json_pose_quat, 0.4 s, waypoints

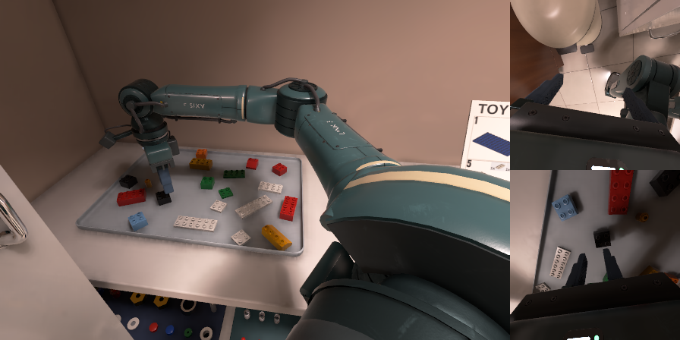R 537 -270 847, -2 0 -100, 94 -34 -2, 31. L 133 283 528, 0 13 -99, 13 -98 -13, 110. Base. Head -50 36. Camera 86 -67 1208, 52 -62 -58, -77 -64 0
{"right": {"position": [0.537, -0.270, 0.847], "rotation": [0.004, -0.820, -0.572, 0.007], "gripper": 0.031}, "left": {"position": [0.133, 0.283, 0.528], "rotation": [0.066, -0.996, -0.066, -0.002], "gripper": 0.110}, "base": [0.000, 0.000, 0.000], "head": [-0.872, 0.623]}

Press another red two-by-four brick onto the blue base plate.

{"right": {"position": [0.623, -0.211, 0.838], "rotation": [-0.002, -0.875, -0.485, 0.006]}, "head": [-0.870, 0.624]}
